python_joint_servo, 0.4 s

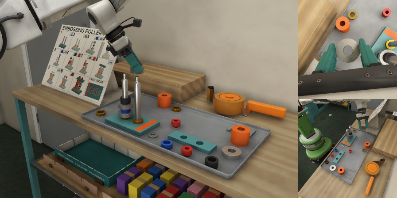R joints 10 111 -110 90 -99 84 115, 855 198 164, 43 -32 -84, -60 -80 0, 50. Torso joints 405. Camera 248 -585 432, 60 71 -37, 76 -64 0
arm.servo_j([0.179, 1.933, -1.919, 1.562, -1.726, 1.465, 2.013])
arm.gripper.move(0.050)
torso.move(0.405)

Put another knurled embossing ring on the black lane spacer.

arm.servo_j([0.261, 1.976, -1.813, 1.685, -1.540, 1.759, 2.464])
arm.gripper.move(0.040)
